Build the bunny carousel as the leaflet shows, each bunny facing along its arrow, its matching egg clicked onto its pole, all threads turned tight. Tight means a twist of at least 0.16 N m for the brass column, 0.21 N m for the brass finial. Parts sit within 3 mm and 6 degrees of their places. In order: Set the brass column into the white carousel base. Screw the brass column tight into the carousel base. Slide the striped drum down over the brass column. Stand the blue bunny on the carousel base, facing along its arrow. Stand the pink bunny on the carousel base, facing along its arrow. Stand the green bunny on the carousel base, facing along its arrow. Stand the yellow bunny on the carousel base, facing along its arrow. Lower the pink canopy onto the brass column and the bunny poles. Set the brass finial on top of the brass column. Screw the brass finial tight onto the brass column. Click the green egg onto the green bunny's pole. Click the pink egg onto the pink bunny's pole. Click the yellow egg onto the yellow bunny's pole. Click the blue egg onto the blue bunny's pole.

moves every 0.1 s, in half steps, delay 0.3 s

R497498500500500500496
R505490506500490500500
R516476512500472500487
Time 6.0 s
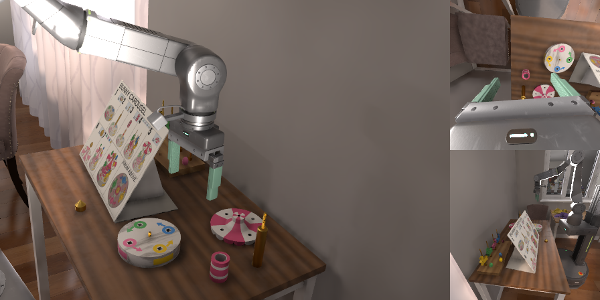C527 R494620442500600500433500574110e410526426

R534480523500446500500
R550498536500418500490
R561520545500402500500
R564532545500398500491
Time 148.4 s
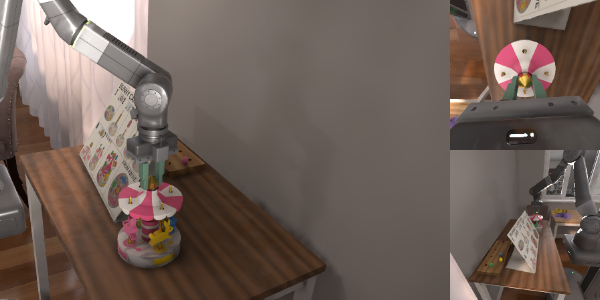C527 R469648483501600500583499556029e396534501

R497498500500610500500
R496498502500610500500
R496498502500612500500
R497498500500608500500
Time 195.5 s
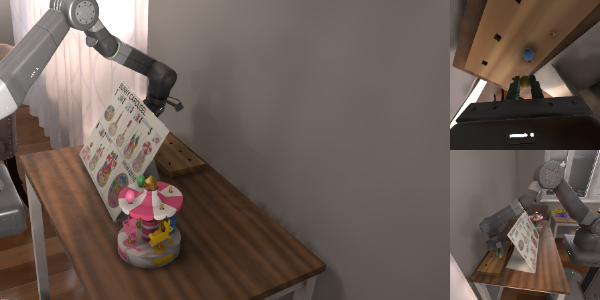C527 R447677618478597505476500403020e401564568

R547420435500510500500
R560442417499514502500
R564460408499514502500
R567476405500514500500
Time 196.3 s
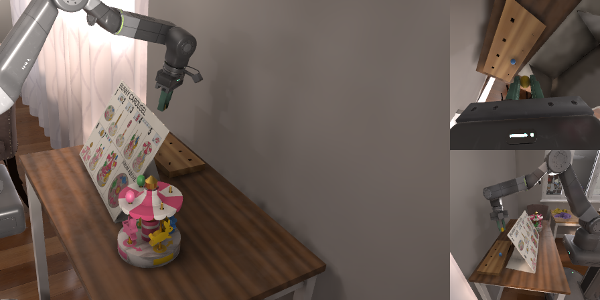C527 R464644595479597508465500406020e402550548

R562490398498516499500
R553488396501516498500
R546490393500516500500
R532490387498516499500
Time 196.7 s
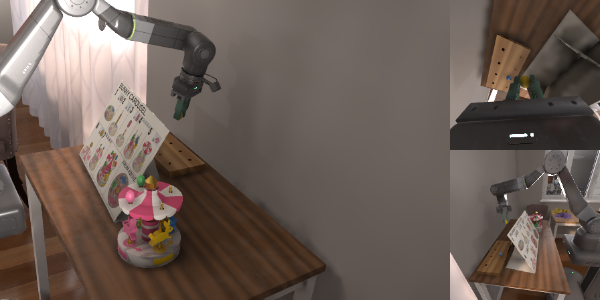C527 R479642574479597510454499411020e410550539

R521490386498516499500
R506488384500516500500
R496488384500516500500
R485490385498514499500
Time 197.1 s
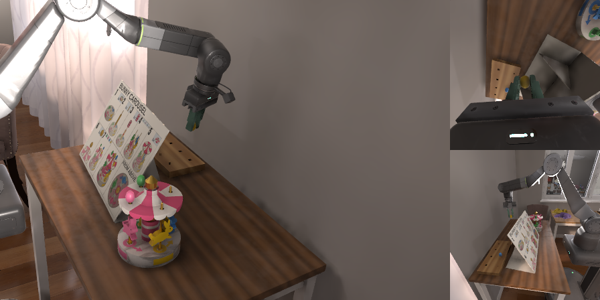C527 R490640551481597513444500417020e415550528

R477488386498514499500
R471488386500514500500
R470490385500514500500
R470492385497514500500
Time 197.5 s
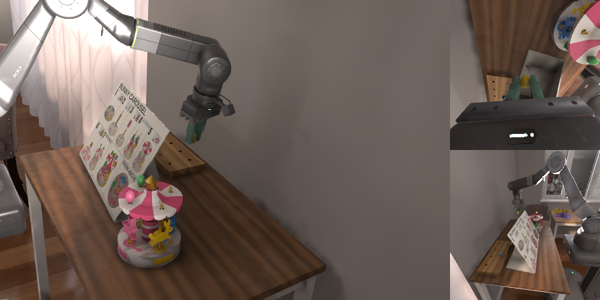C527 R490638526483597515434500424020e413546515

R468492387497516500500
R470496388500516500500
R472504392500514500500
R474518405499512502500
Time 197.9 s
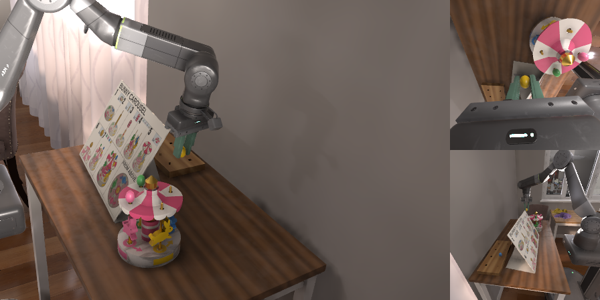C527 R484636501485597517427500432020e409541504

R479530424497510500500
R487536456
R493536484
R497528497500500500500
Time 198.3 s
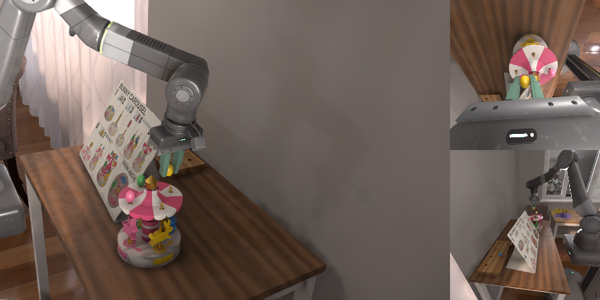C527 R478637477486597518420500440020e407540494

R499518502
R496508502
R496502502
hold
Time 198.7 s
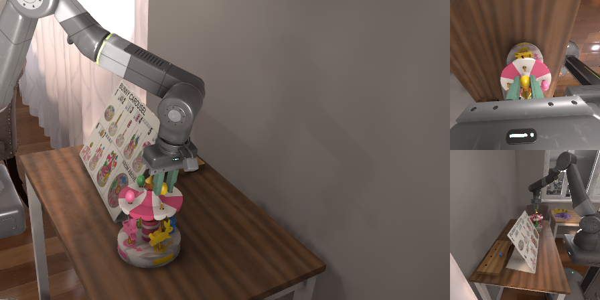C527 R477645471487597518418500442020e409542491

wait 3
R497498503
hold
R496498502
hold
hold
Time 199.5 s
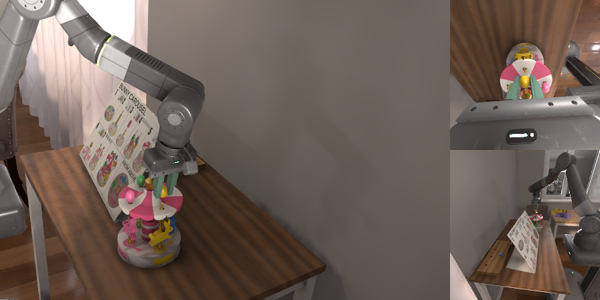C527 R477646471487597518418500442020e409543491

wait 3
R499500502
R500504500
R498508499
R498512499
R497516500
